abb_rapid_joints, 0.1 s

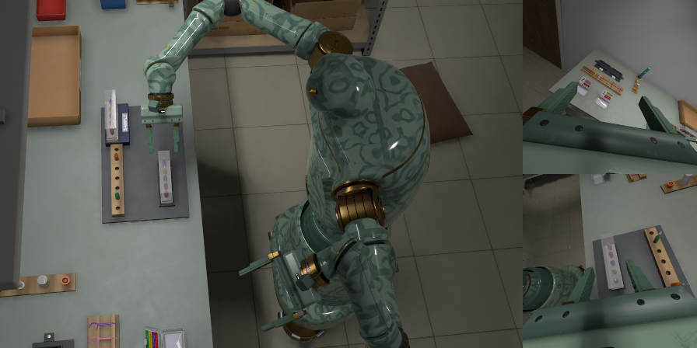R joints 112 40 -110 91 -58 54 -77, 563 -81 910, -1 70 -71, 100 1 1, 56. L joints -12 79 89 130 -139 124 4, 382 472 1197, 83 17 -53, 31 -93 20, 110. Torso joints 220. Base. Camera 536 965 2573, -12 -49 -86, -99 10 8
T_ROB_R: MoveAbsJ [112.4,39.8,-110.2,91.0,-57.6,54.1,-76.8], vmax, fine, tool0;
T_ROB_R: g_MoveTo 56.5;
T_ROB_L: MoveAbsJ [-11.7,79.0,88.9,130.5,-139.3,124.4,4.4], vmax, fine, tool0;
T_ROB_L: g_MoveTo 110.0;
Set_torso [219.9];
Set_base [0.0,0.0,0.0];

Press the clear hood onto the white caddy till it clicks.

T_ROB_R: MoveAbsJ [114.1,40.9,-109.7,90.9,-57.6,57.1,-77.7], vmax, fine, tool0;
Set_base [0.0,0.2,0.0];
